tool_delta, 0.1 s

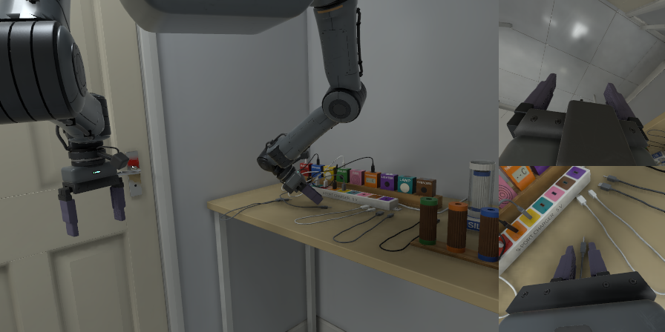R 210 338 1175, 73 68 -6, -8 0 -100, 27. L -331 232 718, 0 100 0, 60 0 80, 94. Base. Camera 375, -1 18 98, 100 6 0

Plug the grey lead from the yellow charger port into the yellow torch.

R499501515500504500500 L500500500 B500500500
